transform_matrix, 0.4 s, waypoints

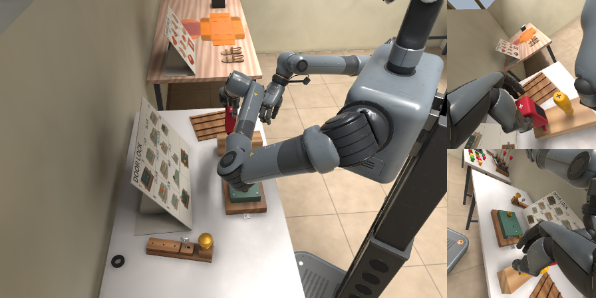R 425 -156 204, 1 1 -100, 17 99 1, 24, tips 17 26 124, 25 67 125, 6 67 125, -13 40 67. L 572 -102 224, 4 -3 -100, -77 64 -5, 56, tips 16 -11 123, 27 -83 125, 6 -83 125, -13 -40 67. Base. Camera 22 803 1005, 40 -61 -69, -84 -54 -1
right matrix: -0.985 0.171 0.009 0.425 0.171 0.985 0.007 -0.156 -0.008 0.008 -1.000 0.204; gripper: 0.024; thumb: 0.017 0.026 0.124; index: 0.025 0.067 0.125; middle: 0.006 0.067 0.125; ring: -0.013 0.040 0.067
left matrix: -0.642 -0.766 0.035 0.572 -0.766 0.641 -0.035 -0.102 0.004 -0.049 -0.999 0.224; gripper: 0.056; thumb: 0.016 -0.011 0.123; index: 0.027 -0.083 0.125; middle: 0.006 -0.083 0.125; ring: -0.013 -0.040 0.067
base: 0.000 0.000 0.000

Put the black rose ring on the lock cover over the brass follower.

right matrix: -0.984 0.180 0.005 0.425 0.180 0.984 0.014 -0.156 -0.003 0.014 -1.000 0.204; gripper: 0.025
left matrix: -0.642 -0.766 0.035 0.572 -0.767 0.641 -0.034 -0.102 0.004 -0.048 -0.999 0.241; thumb: 0.016 -0.010 0.123; ring: -0.013 -0.041 0.066
